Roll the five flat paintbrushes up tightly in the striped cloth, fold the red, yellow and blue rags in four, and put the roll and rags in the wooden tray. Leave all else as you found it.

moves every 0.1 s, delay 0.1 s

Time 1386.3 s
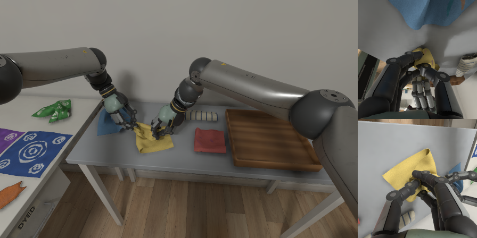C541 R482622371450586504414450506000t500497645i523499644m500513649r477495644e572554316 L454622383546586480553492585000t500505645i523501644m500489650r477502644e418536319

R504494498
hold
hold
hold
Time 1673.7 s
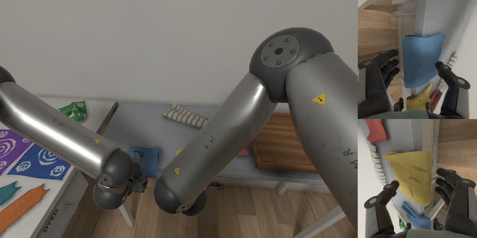C541 R512639339505569572494572431081t500450645i523548647m500548647r477549646e541526309 L468639343505569572505428569081t500550645i523451646m500451646r477451646e413540318

R502498512e519507506 L503497512
R502492508 L502492508
R501487503 L501487502
R500484498 L501484497
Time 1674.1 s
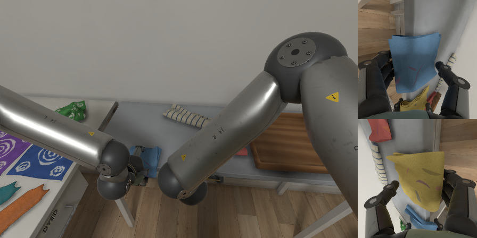C541 R512638344505570572494572431081t500450645i523548647m500548647r477549646e548528311 L468637347505569572505428569081t500550645i523451646m500451646r477451646e407541315

R500484496 L501484495
R501486495e499487495 L501485495
R500489495e496487494 L501489495
R500492496e497491495 L501492496
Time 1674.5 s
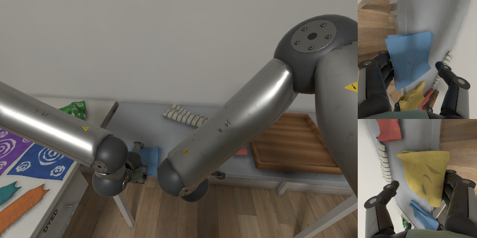C541 R512632343505570572495572431081t500450645i523548647m500548647r477549646e549523309 L468631346505569572505428569081t500550645i523451646m500451646r477451646e407537315

R500495497 L501495497
R501497498 L501497498
hold
hold
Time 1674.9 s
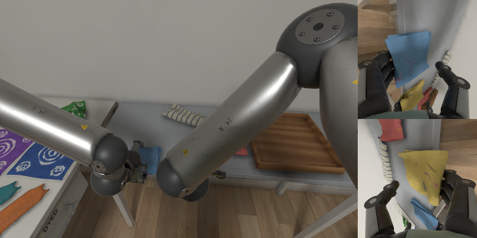C541 R512630342505570572494572431081t500450645i523548647m500548647r477549646e548520308 L468629346505569572505428569081t500550645i523451646m500451646r477451646e408534315

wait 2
R501500498t500503500i500497500m500497500r500496500 L501499498t500498499i500504500m500504500r500504500
R501501497t500507500i500493500m500493500r500492500 L501500497t500495499i500508500m500507500r500507500
R500501497t500510500i500490500m500490500r500490500 L501501497t500492499i500511500m500510500r500510500
R500501497t500510500i500489500m500489500r500489500 L501501497t500490500i500511500m500511500r500511500
R501501497t500508500i500489500m500489500r500489500 L501501497t500491500i500512500m500512500r500512500
